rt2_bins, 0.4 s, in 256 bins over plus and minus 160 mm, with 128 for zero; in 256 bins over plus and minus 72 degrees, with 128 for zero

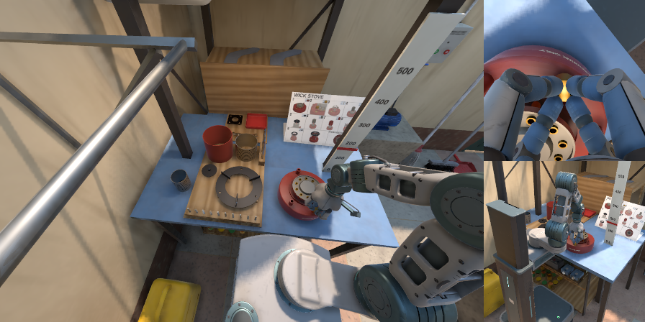R 320 -111 111, 0 0 -100, -2 100 0, 12, tips 0 -15 157, 16 0 158, 0 16 157, -16 0 157. Base. Head 7 53. Camera 13 173 793, 60 7 -79, 12 -99 0

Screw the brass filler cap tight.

0 128 129 128 128 128 45 234 128 128 128 128 128 128 128 128 128 128 128 128 128 128 128 128 128
